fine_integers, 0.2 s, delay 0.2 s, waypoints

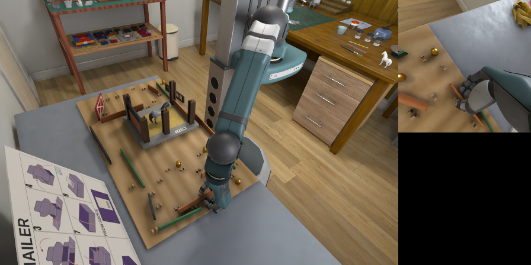R 389 -538 29, -55 -18 -82, 82 10 -57, 17, tips 15 31 124, 23 62 125, 6 63 125. Base. Camera 655 -787 653, -56 43 -70, 56 82 6
38939,-53813,2929,-17710,-20756,7372,1693,1501,3070,12412,2330,6250,12505,607,6277,12464,0,0,0

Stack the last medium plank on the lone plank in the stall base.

38917,-53838,2890,-17863,-20712,7385,693,1505,3673,12416,2385,5649,12517,608,5746,12469,-15,0,-8
